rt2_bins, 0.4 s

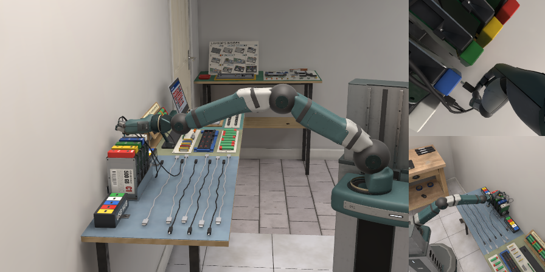R 311 -828 226, -31 -95 -4, 95 -31 5, 0, tips 17 38 107, 19 52 108, 7 46 62. Base. Camera 1588 312 681, -81 -50 -29, -52 85 -2

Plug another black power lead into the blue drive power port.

0 128 128 120 126 127 128 255 128 128 128 128 128 128 128 128 128 128 128 128
